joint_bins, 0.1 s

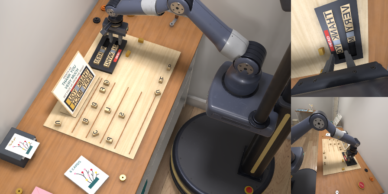R joints 3 65 50 0 65 -97, 672 -36 74, 1 0 -100, 100 7 1, 33. Torso joints 531. Base. Camera 114 1168 1617, 17 -52 -84, -93 -36 4

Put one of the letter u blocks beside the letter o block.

123 120 132 125 132 124 63 128 128 128 128
